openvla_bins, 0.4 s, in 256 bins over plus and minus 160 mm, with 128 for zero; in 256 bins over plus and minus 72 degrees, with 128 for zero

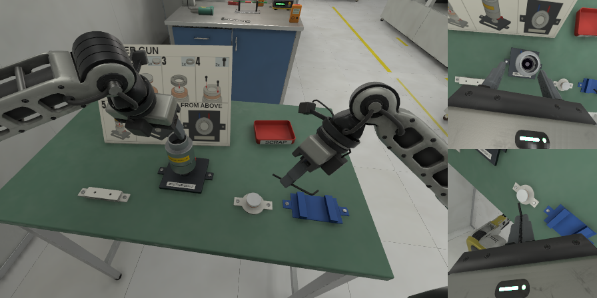R 140 68 445, -47 68 56, 68 -13 72, 3. L -134 -40 458, 8 32 95, 98 15 -13, 68. Base. Head -12 47. Camera 494, 0 -68 -73

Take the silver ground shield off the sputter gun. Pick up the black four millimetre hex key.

128 128 128 128 128 128 1 139 142 157 128 129 129 158 128 128 128 128 128
